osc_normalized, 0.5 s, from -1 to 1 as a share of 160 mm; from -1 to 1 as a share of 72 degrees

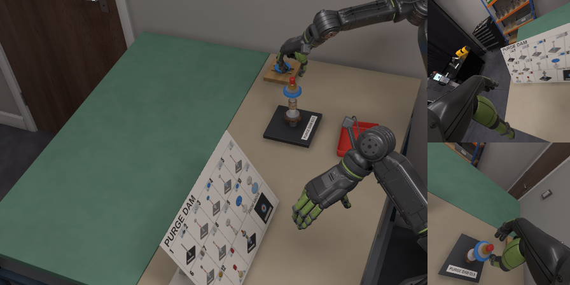R 394 -560 250, 0 -1 -100, 71 -70 1, 39, tips 15 20 124, 23 74 125, 6 74 125, -10 40 66, -21 39 60. L 525 75 364, 0 0 -100, -100 0 0, 96, tips 15 12 123, 21 -106 124, 4 -106 125, -13 -107 122, -28 -104 102. Base. Camera 838 887 1459, -8 -71 -70, -97 21 -10

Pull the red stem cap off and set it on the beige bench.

[0.008, -0.001, -0.199, 0.000, 0.000, 0.000, 0.50, 0.001, 0.036, 0.001, 0.000, -0.041, 0.000, 0.000, -0.051, 0.000, 0.000, 0.000, 0.000, 0.000, 0.000, 0.000, 0.002, -0.002, -0.002, 0.000, 0.000, 0.000, -1.00, 0.000, 0.000, 0.000, 0.000, 0.000, 0.000, 0.000, 0.000, 0.000, 0.000, 0.000, 0.000, 0.000, 0.000, 0.000, 0.000, 0.000, 0.000]
